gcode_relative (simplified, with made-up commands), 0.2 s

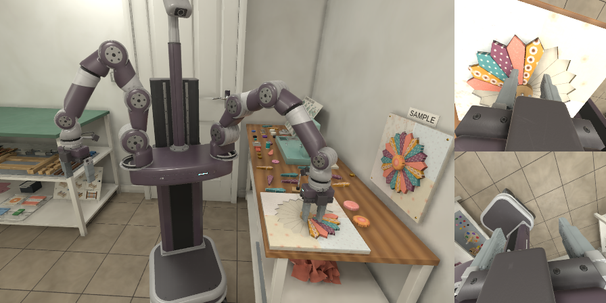R 94 -393 128, 0 0 -100, -56 -83 0, 94. L 461 391 58, 0 0 -100, -26 -97 0, 40. Base. Camera 1017 -108 576, -88 29 -38, 30 95 3

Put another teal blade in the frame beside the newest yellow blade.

T2 G91 G1 X-35.9 Y0.2 Z8.9 A0.1 B-0.1 C11.1 S40.3
